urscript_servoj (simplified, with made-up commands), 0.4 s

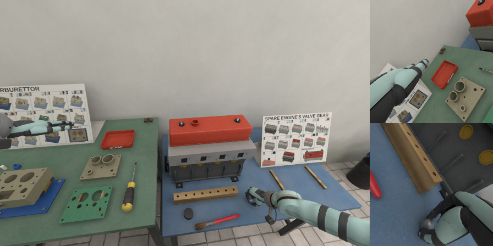R joints 6 68 -43 100 41 -25 34, 367 -363 712, 0 0 -100, 94 34 0, 7, tips 13 26 104, 13 53 105, 5 36 60. L joints 43 98 -24 124 106 -75 55, 437 324 1107, -1 1 -100, -98 21 1, 25, tips 46 -87 63, 22 -120 81, 4 -129 86. Torso joints 275. Base. Head -7 34. Camera 128 -11 1414, 77 -11 -63, -13 -99 1
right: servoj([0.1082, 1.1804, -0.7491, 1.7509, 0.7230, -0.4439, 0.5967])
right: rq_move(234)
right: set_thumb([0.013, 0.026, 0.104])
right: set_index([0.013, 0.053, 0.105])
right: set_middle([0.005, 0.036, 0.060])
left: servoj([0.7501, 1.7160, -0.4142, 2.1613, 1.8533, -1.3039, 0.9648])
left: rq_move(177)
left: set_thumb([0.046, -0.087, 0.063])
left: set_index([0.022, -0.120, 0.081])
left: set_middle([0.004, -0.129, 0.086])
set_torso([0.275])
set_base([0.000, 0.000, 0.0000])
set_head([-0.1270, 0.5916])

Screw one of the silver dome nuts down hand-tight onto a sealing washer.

right: servoj([0.1000, 1.2318, -0.7232, 1.8212, 0.7487, -0.4819, 0.6306])
right: rq_move(255)
right: set_thumb([0.014, 0.037, 0.101])
right: set_index([0.015, 0.042, 0.102])
right: set_middle([0.005, 0.036, 0.056])
left: servoj([0.7491, 1.7172, -0.4138, 2.1616, 1.8533, -1.3025, 0.9641])
left: rq_move(178)
left: set_thumb([0.047, -0.087, 0.063])
